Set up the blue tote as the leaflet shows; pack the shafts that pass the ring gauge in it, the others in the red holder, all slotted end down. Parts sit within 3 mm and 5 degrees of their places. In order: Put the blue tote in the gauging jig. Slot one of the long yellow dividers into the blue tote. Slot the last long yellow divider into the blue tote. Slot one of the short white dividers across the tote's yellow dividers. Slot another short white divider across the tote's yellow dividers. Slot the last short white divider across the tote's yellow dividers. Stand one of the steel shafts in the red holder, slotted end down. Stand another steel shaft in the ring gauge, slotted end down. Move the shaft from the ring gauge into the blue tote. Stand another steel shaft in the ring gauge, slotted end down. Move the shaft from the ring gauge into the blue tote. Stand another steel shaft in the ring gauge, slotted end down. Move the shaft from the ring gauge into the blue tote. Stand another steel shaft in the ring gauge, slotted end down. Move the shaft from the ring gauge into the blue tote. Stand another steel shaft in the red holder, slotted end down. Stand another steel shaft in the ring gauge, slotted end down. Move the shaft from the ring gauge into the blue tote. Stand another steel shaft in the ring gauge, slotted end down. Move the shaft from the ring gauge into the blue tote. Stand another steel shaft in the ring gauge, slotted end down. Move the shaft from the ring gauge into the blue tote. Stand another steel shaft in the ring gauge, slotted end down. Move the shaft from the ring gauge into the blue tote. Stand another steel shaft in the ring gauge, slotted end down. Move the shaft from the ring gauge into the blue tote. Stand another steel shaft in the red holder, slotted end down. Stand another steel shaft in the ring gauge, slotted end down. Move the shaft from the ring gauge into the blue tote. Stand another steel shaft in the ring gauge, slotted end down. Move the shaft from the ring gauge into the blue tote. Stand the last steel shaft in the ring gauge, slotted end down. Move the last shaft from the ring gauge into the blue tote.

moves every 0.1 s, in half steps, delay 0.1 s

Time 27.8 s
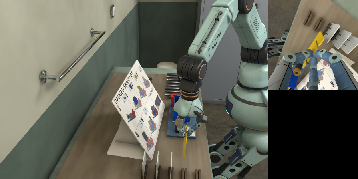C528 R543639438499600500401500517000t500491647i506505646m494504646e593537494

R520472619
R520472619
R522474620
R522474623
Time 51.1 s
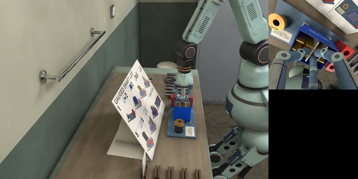C528 R554653515501600500516499599012t500482646i510505645m489507646e601519531

Ri507504503
Ri503503502
Ri499501501m497501501
Ri496500500m496501501
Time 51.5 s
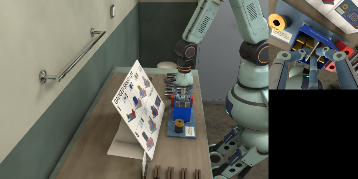C528 R554653515500600500516499599015t500482646i514507646m489507647e601519531

Ri495500500
R503500500
R501478499i501500500m499500500
R499454496500498500500t500499500i504501500m500501500
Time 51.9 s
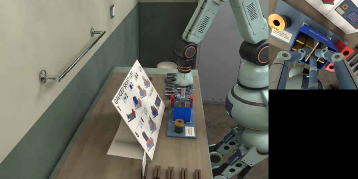C528 R554652515501600501516499599013t500482646i509507646m487507647e601519531

R486444475500486500500t500494500i510504500m493505499
R470448448500472500500t500495500
R450464420500458500500
R438482398500448500500
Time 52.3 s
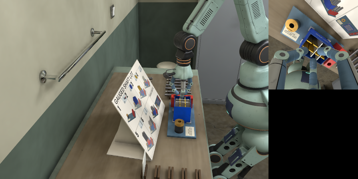C528 R549641507500600501502499600026t500478646i517510646m482511646e607517531

R433496388499444499500i502501500
R435500387499444499500
R435502387500446500500
R435502387499448501500
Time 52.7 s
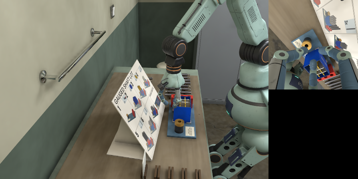C528 R535639483501600501461499592030t500477646i520512646m480512646e596524520

R433504386497448500500
R433504386497446500500
R435504387499444501500
R433504386499442501500
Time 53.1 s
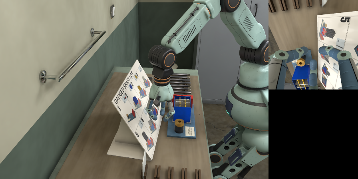C528 R521640458501600501428500569030t500477646i520512646m480512646e585537506

R436508388499442501500
R439514394499442501500
R447526411499450501500
R457538432499460501500
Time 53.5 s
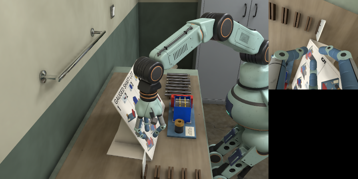C528 R508642434501600501405500532030t500477646i520512646m480512646e575560490

R474548460499474501500
R489552483499488501500
R494534494
hold
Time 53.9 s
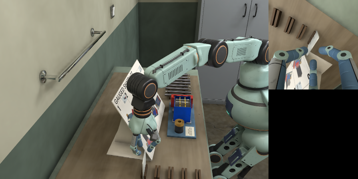C528 R504652427500600501401500516030t500477646i520512646m480512646e571582481

R497502500499500501500
hold
hold
R500512500t500504500i497498500m503498500
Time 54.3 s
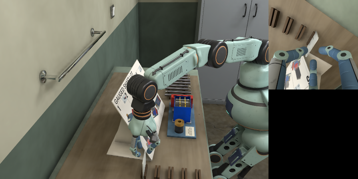C528 R503652427500600500401500516030t500477646i520512646m480512646e571583481

R503524500500502500500
R503530500t500504500i497498500m503498500
R500530500t500504500i496498500m503498500
R499522501t500504500m503498500
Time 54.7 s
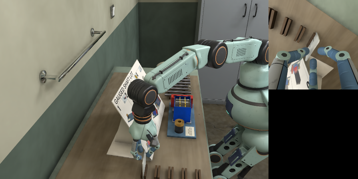C528 R504657427500600500401500517023t500481646i517510646m482510646e571583481

R499512499t500504500i496498500m503498500
Rt500504500i496498500m504498500
Rt500504500i496498500m504498500
Rt500504500i496498500m504498500
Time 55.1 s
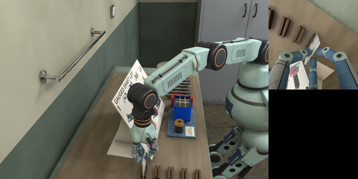C528 R504660426500600500401500517013t500487646i513508646m486508646e570585481

Rt500504500i496497500m504498500
Rt500504500i496497500m504498500
Rt500499500i498498500m504497500
Rt500499500i501500500m504497500
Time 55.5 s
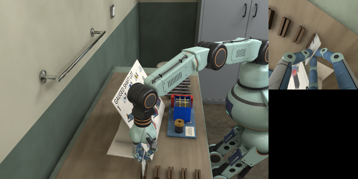C528 R504660426500600500401500517006t500490647i510506647m490507647e570585481

Rm505497500
Rm505497500
Rt500506497i493496496m505496496
Rt500511495i487492493m510493492
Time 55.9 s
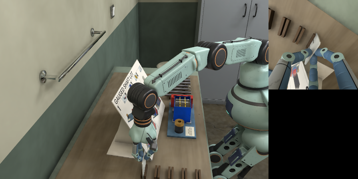C528 R504660426500600500401500517005t500488647i510506647m494505648e570585481

R500496500t500515492i483490489m514490488
R500474500t500513493i485491491
R500448503500502500500
R510432516500510500500i486491491m514491490
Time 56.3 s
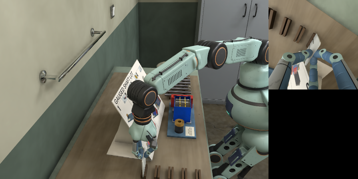C528 R504656426500600500401500517000t500490646i506504645m495504646e571584481

R518428532500522500500
R534436556500538500500
R548450579500552500500
R558460595499560499500
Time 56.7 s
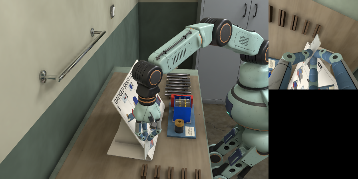C528 R509642435499600500407499538000t500490646i506504645m495504646e574564487

R562466605500562497500
R565470607501560499500
R567472609501558499500
R567472609500556497500
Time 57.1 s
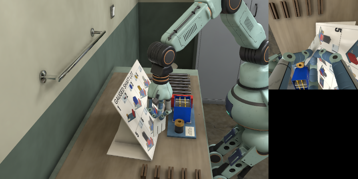C528 R522634458499600499434500575000t500490646i506504645m495504646e585538504

R565474607501554496500
R565474607503552497500
R565474607501552499500
R567476606501552499500
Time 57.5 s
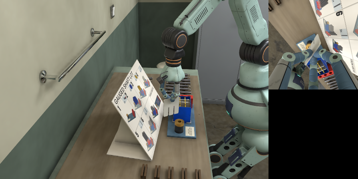C528 R536629481499600499469500595000t500490646i506504645m495504646e598522520

R565480604503554497500
R558494595503550497500
R550510583501542499500
R531528554501528499500
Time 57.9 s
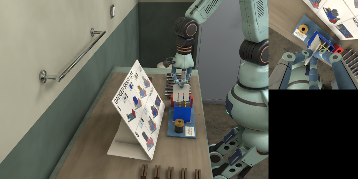C528 R550626503499600499507501600000t500490646i506504645m495504646e614514532

R514540525501514499500
R503528506
R500510500501500499500
hold
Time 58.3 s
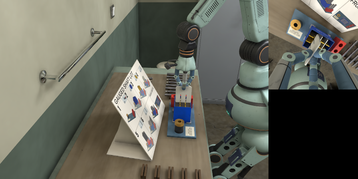C528 R553632508500600500516500599000t500490646i506504645m495504646e615513534

hold
R500510503
R501522504499498501500
R503528503
